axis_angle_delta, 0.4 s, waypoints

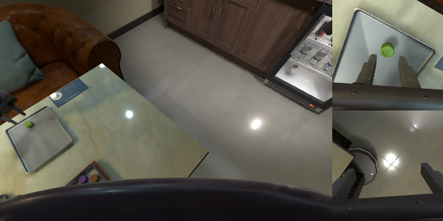R 458 -434 485, 0 -1 -100, 0 -100 1, 110. L 471 635 84, 0 0 -100, 91 -41 0, 36. Base. Camera 125 1 695, 51 -1 -86, -2 -100 0

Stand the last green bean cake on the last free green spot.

right position: 0.0 -0.1 0.0; rotation: 0.74 0.63 -0.25 0.5
left position: 0.0 -0.5 -2.5; rotation: 0.11 -0.32 0.94 0.5
base: 0.0 0.0 0.0
